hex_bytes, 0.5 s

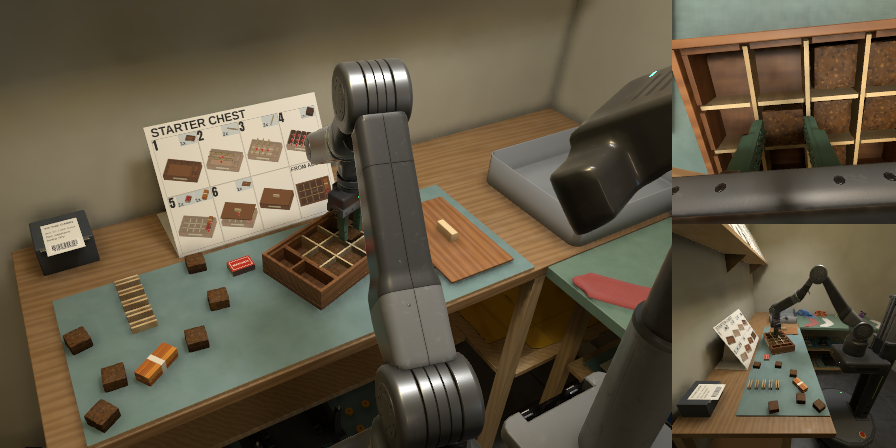R 51 835 1084, 0 100 0, -66 0 -75, 39. Base. Camera 1741, 1 60 80, 100 -2 0

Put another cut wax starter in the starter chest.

8027FC8088008008006FC800800800
